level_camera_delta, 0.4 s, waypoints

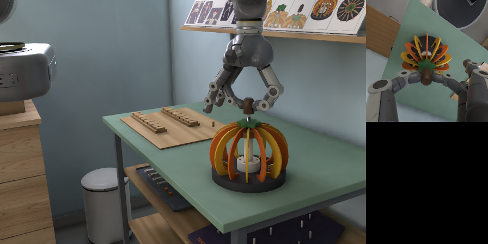R 148 236 884, 0 100 3, -80 -1 60, 20, tips 0 -24 157, 30 95 176, 0 19 159, -30 100 175. Base. Camera 414, -1 29 96, 100 3 0

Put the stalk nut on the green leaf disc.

R501509500500500500485t500515492i500500500m500476486r500500500 B500500500
